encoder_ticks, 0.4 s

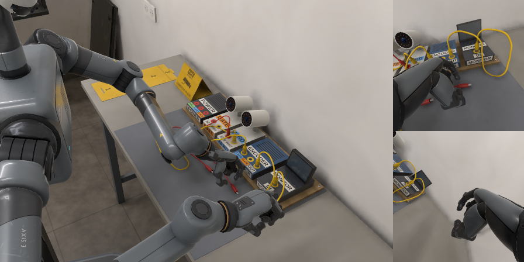R joints -16 81 -8 125 -3 -25 61, 559 -338 209, 57 -13 -81, 79 35 50, 13, tips 17 26 108, 26 66 109, 6 44 75, -13 40 67. L joints 49 29 -76 97 15 -72 122, 573 -60 34, 11 -40 -91, -90 -43 8, 12, tips 17 -27 108, 26 -66 109, 6 -44 76, -13 -40 67. Torso joints 726. Base. Camera 251 -788 927, 21 73 -65, 97 -26 1
1862,2971,1958,3473,2011,1760,2744,13,17,26,108,26,66,109,6,44,75,-13,40,67,2605,2373,1182,3151,2217,1233,3434,12,17,-27,108,26,-66,109,6,-44,76,-13,-40,67,726,0,0,2048

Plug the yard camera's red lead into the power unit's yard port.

1864,2969,1956,3472,2010,1760,2744,13,17,26,108,26,67,109,6,44,75,-13,40,67,2606,2377,1174,3140,2214,1261,3427,12,17,-27,107,26,-66,109,6,-44,75,-13,-40,67,727,0,0,2048
